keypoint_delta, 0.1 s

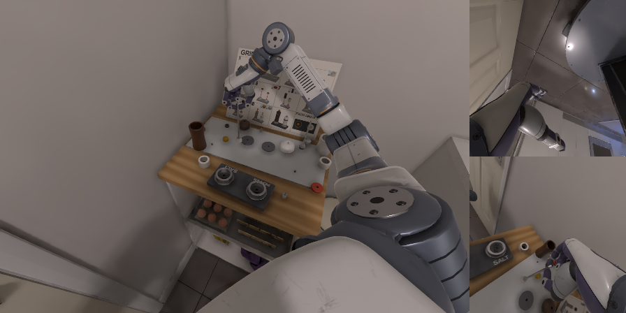R 7 350 534, 0 100 1, -100 0 -1, 0, tips 17 36 106, 19 53 108, 6 44 65, -10 42 58, -22 41 53. L -213 830 -155, 57 21 -80, 48 -87 12, 96, tips 15 12 123, 21 -106 124, 4 -106 125, -13 -107 122, -28 -104 102. Base. Head -37 47. Camera 1413, 0 73 68, 100 0 0

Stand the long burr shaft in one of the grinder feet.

R515496445504500501496500494t500504499i501496498m500500500r500500500l501500501 B500500500
